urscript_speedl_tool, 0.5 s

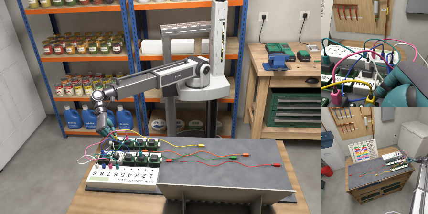R -295 845 1071, 56 81 -20, -27 -5 -96, 0, tips 16 43 121, 16 65 123, 7 33 71, -8 29 65, -17 31 57. Base. Camera 925, -4 54 84, 100 7 0

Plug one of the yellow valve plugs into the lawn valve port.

speedl(in_tool([-0.001, 0.004, -0.001, 0.00, 0.00, 0.00]), a=5)
rq_move(228)
set_thumb([-0.006, -0.075, 0.026])
set_index([-0.009, 0.060, 0.020])
set_middle([0.000, 0.006, 0.024])
set_ring([0.000, 0.004, 0.020])
set_little([-0.003, 0.003, 0.020])
set_base([0.000, 0.000, 0.000])
